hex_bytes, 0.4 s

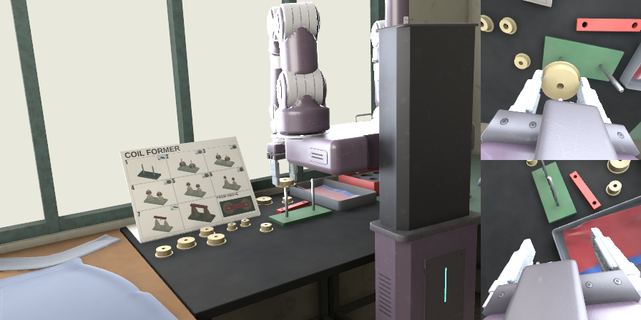R 355 312 1440, -64 73 -22, -30 2 95, 93. L 123 320 1338, 0 100 1, 88 0 48, 57. Base. Camera 460, -1 18 98, 100 7 0

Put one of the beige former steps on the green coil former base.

8008008008008008000407FC8088708008008007FC800800800
